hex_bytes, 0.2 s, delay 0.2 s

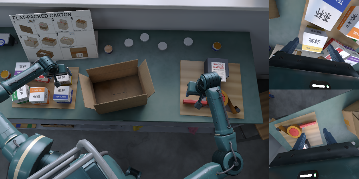R 281 1007 293, -1 100 2, -99 -1 12, 60. L -409 1156 450, -3 99 12, -99 -2 -15, 100. Base. Camera 1265, 0 95 30, 100 0 0

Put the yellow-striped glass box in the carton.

80080080080080080073780A806842800800800176800800800
